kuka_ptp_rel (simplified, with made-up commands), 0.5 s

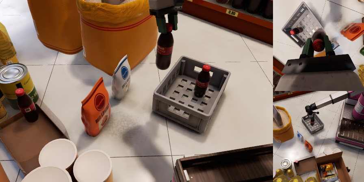R joints 59 70 176 178 4 -90 11, 351 -660 439, -12 32 -94, 94 33 0, 32. Camera 585 19 854, -13 -69 -71, -98 18 1

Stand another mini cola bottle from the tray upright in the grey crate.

PTP_REL {A1 8.29, A2 -0.05, A3 8.6, A4 8.5, A5 -2.84, A6 -0.24, A7 -7.78}
GRIP(26.4)
